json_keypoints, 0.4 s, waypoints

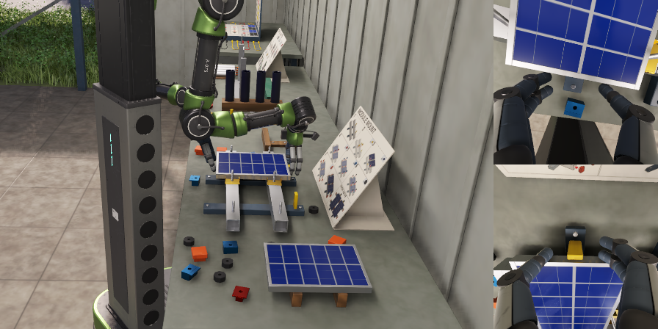R 365 -274 73, -1 1 -100, -47 -88 0, 70, tips 0 -44 146, 12 43 147, -12 42 147. L 138 -112 77, 26 -20 -95, -48 -88 5, 70, tips 0 44 146, 12 -43 147, -12 -42 147. Base. Camera -836 -1532 845, 57 71 -41, 79 -61 5
{"right": {"points": [366.7, -274.2, 193.1, 386.1, -234.0, 73.0, 343.8, -313.1, 73.2], "thumb": [0.0, -44.1, 145.7], "index": [11.5, 43.2, 146.8], "middle": [-11.5, 42.4, 146.5]}, "left": {"points": [106.7, -88.8, 190.1, 116.5, -151.8, 78.9, 159.5, -73.0, 74.4], "thumb": [0.0, 44.1, 145.5], "index": [11.5, -43.5, 146.5], "middle": [-11.5, -42.4, 146.9]}, "base": [0.0, 0.0, 0.000]}

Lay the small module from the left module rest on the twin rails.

{"right": {"points": [372.0, -278.1, 192.3, 389.7, -239.1, 72.1, 349.3, -315.9, 72.5], "thumb": [0.0, -42.1, 144.7], "index": [11.5, 43.7, 146.6], "middle": [-11.5, 41.2, 146.5]}, "left": {"points": [102.2, -85.9, 191.9, 113.2, -150.4, 81.4, 156.4, -69.8, 76.6], "thumb": [0.0, 44.8, 145.7], "index": [11.5, -44.5, 146.5], "middle": [-11.5, -42.8, 146.9]}}
